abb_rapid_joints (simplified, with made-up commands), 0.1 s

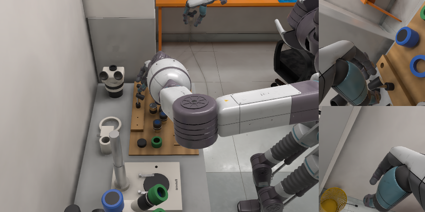R joints 125 121 -106 130 -118 48 -152, 441 -600 1053, 18 -3 -98, 97 -17 18, 15, tips 22 33 154, 23 83 155, 9 55 93. L joints 110 16 -107 100 49 -35 7, 693 -221 956, 52 -1 -85, 1 100 0, 40, tips 21 -28 153, 33 -89 155, 9 -88 155. Torso joints 498. Base. Camera 618 868 1893, 0 -71 -70, -100 1 0
T_ROB_R: MoveAbsJ [125.0,120.9,-106.4,130.4,-118.1,48.0,-152.4], v10, fine, tool0;
T_ROB_R: g_MoveTo 14.9;
T_ROB_R: Set_thumb [21.6,33.3,153.8];
T_ROB_R: Set_index [22.8,82.7,154.8];
T_ROB_R: Set_middle [8.7,54.5,93.1];
T_ROB_L: MoveAbsJ [109.8,16.2,-107.4,100.1,48.5,-35.3,7.1], v10, fine, tool0;
T_ROB_L: g_MoveTo 39.5;
T_ROB_L: Set_thumb [21.1,-28.2,153.1];
T_ROB_L: Set_index [33.2,-88.6,155.0];
T_ROB_L: Set_middle [8.7,-87.7,154.5];
Set_torso [498.2];
Set_base [0.0,0.0,0.0];

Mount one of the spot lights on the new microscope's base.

T_ROB_R: g_MoveTo 15.0;
T_ROB_R: Set_thumb [21.5,33.3,153.8];
T_ROB_R: Set_index [22.6,83.1,154.6];
T_ROB_R: Set_middle [8.7,54.6,93.2];
T_ROB_L: MoveAbsJ [108.9,16.2,-107.4,99.8,47.5,-35.1,7.3], v80, fine, tool0;
T_ROB_L: g_MoveTo 39.9;
T_ROB_L: Set_thumb [21.0,-27.8,153.1];
T_ROB_L: Set_index [33.2,-88.5,155.0];
T_ROB_L: Set_middle [8.7,-87.8,154.6];
Set_base [0.0,0.1,0.0];
